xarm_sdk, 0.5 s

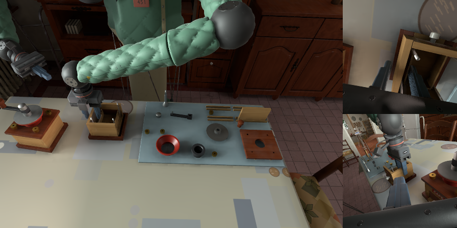R 324 -470 183, 70 68 -22, 70 -72 0, 0. L 472 -324 74, 0 0 -100, 28 96 0, 36. Base. Camera 1078 -175 716, -63 19 -75, 26 97 3
right.set_servo_cartesian([323.8, -470.2, 183.3, 180.0, -77.2, 44.2])
right.set_gripper_position(0)
left.set_servo_cartesian([471.8, -324.4, 74.0, 180.0, -0.2, 164.0])
left.set_gripper_position(279)
base.move(0.0, 0.0, 0.0)

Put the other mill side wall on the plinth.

right.set_servo_cartesian([323.6, -470.1, 183.4, 179.9, -77.2, 44.2])
right.set_gripper_position(1)
left.set_servo_cartesian([474.0, -313.7, 113.8, 180.0, -0.2, 162.6])
base.move(0.0, -0.1, 0.0)
